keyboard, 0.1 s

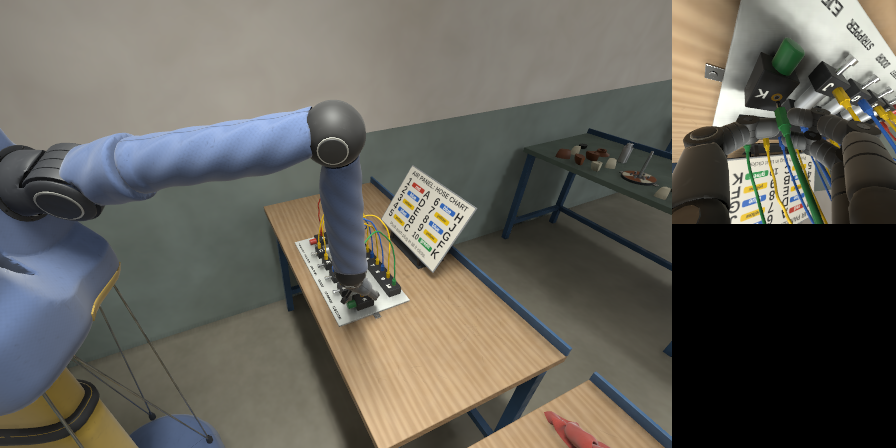R 78 909 900, 20 78 59, -77 -25 59, 4, tips 0 -16 159, 15 12 161, -15 8 159. Base. Camera 1847, -1 57 82, 100 2 0

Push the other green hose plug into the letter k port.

> x2 middle 0 1 -1
